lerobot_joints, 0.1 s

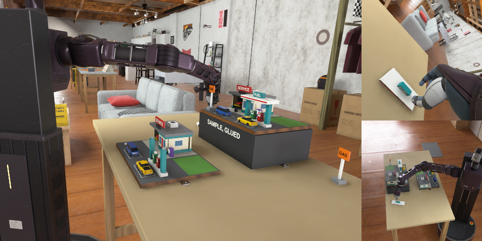R joints 109 94 -126 60 123 -41 -64, 372 -656 931, 5 -25 -97, 98 18 0, 16, tips 13 19 104, 13 59 105, 5 36 63, -8 34 55, -18 32 50. Torso joints 678. Base. Camera -874 -628 1187, 96 10 -25, 11 -99 3
{"j1.pos": 108.8, "j2.pos": 93.7, "j3.pos": -126.0, "j4.pos": 60.0, "j5.pos": 122.9, "j6.pos": -40.8, "j7.pos": -64.2, "grip.pos": 20, "thumb_x.pos": 12.7, "thumb_y.pos": 19.2, "thumb_z.pos": 104.2, "index_x.pos": 13.0, "index_y.pos": 59.2, "index_z.pos": 105.1, "middle_x.pos": 5.2, "middle_y.pos": 36.3, "middle_z.pos": 62.5, "ring_x.pos": -8.4, "ring_y.pos": 33.6, "ring_z.pos": 55.2, "little_x.pos": -17.7, "little_y.pos": 32.5, "little_z.pos": 49.6, "t1.pos": 677.5, "forward.pos": 0.0, "left.pos": 0.0, "turn_left.pos": 0.0}

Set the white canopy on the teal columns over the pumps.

{"j1.pos": 108.2, "j2.pos": 93.2, "j3.pos": -127.3, "j4.pos": 59.4, "j5.pos": 125.3, "j6.pos": -39.6, "j7.pos": -65.7, "grip.pos": 19, "thumb_x.pos": 12.8, "thumb_y.pos": 19.2, "thumb_z.pos": 104.2, "index_x.pos": 13.0, "index_y.pos": 59.3, "index_z.pos": 105.1, "middle_x.pos": 5.1, "middle_y.pos": 36.3, "middle_z.pos": 61.8, "ring_x.pos": -8.4, "ring_y.pos": 33.6, "ring_z.pos": 55.4, "little_x.pos": -17.4, "little_y.pos": 32.5, "little_z.pos": 49.6, "t1.pos": 677.5, "forward.pos": 0.0, "left.pos": 0.0, "turn_left.pos": 0.0}
